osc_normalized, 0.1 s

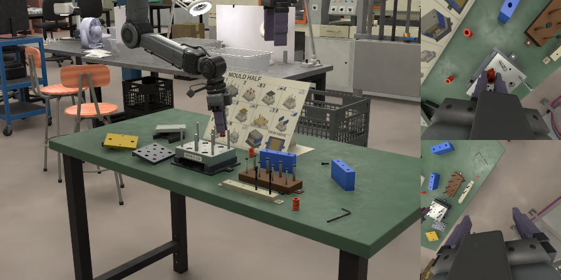R 342 -472 478, 0 0 -100, 0 -100 0, 94. L 278 35 125, 12 -5 -99, -37 -93 1, 19. Base. Camera 49 -1745 622, 10 95 -29, 99 -11 -2

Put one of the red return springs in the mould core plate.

[0.000, 0.000, 0.000, 0.000, 0.000, 0.000, -1.00, -0.017, -0.006, -0.051, -0.005, -0.018, -0.051, 0.79, 0.000, 0.000, 0.000]
